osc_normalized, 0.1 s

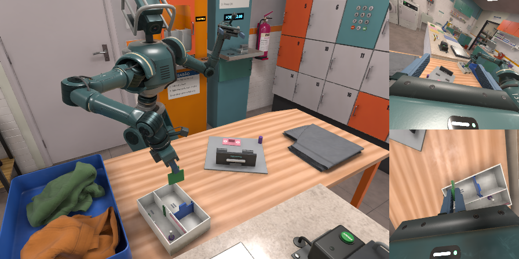R 362 -536 1005, 23 22 -95, 70 -72 0, 6. L 412 237 1337, 41 -91 -7, -89 -41 21, 110. Base. Camera 634 -1120 1536, -28 82 -50, 95 31 -2

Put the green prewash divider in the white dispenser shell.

[-0.048, -0.131, -0.036, -0.009, -0.005, 0.064, 1.00, 0.000, 0.000, 0.000, 0.000, 0.000, 0.000, -1.00, 0.000, 0.000, 0.000]
